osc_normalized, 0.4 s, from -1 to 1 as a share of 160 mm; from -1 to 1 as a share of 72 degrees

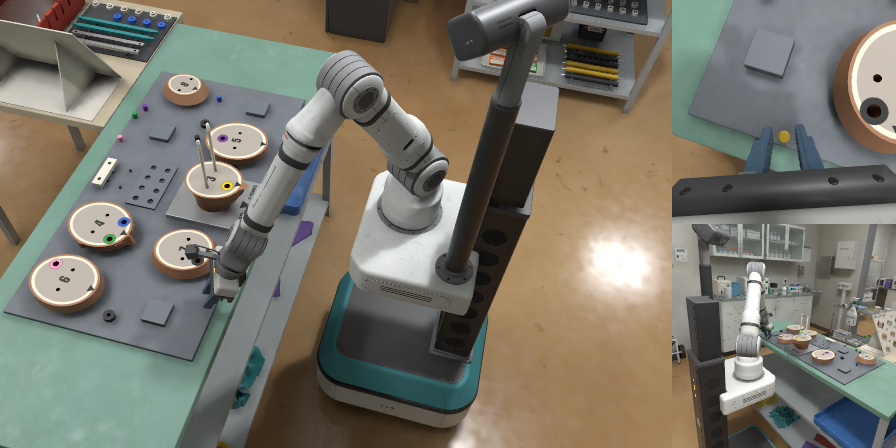R 441 391 41, 42 18 -89, 40 -92 0, 26. Base. Camera 4 1051 1293, 14 -59 -79, -96 -26 3

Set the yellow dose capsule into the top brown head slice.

[-0.002, 0.003, -0.021, 0.000, 0.000, 0.000, 0.82, 0.000, 0.000, 0.000]
